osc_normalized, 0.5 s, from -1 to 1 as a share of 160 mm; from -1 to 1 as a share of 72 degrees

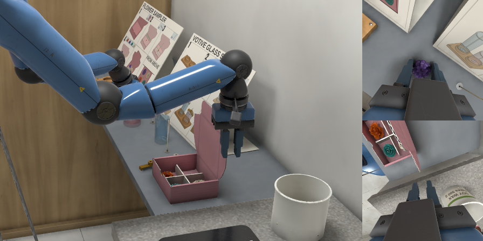R 634 -142 178, 4 2 -100, 100 -4 4, 22. L 494 532 19, 39 30 -87, 61 -79 0, 47. Base. Camera 220 -1407 848, 20 89 -41, 98 -20 5

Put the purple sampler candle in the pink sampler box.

[0.031, 0.093, 0.040, 0.018, 0.026, 0.123, 0.54, 0.000, 0.000, 0.000, 0.000, 0.000, 0.000, 0.02, 0.000, 0.000, 0.000]
